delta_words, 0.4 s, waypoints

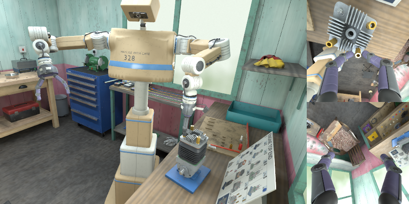R -475 307 825, 30 89 -34, 94 -22 25, 120, tips 0 -68 146, 0 68 147. L 173 417 725, 0 100 0, -26 0 -96, 21, tips 0 19 145, 0 -19 146. Base. Camera 1519, 2 36 93, 100 -6 0

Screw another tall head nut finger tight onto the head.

R right 0 tipaway 0t500500500i500500500 L left 1 ccw 50 close 1t500499500i500500500 B500500500
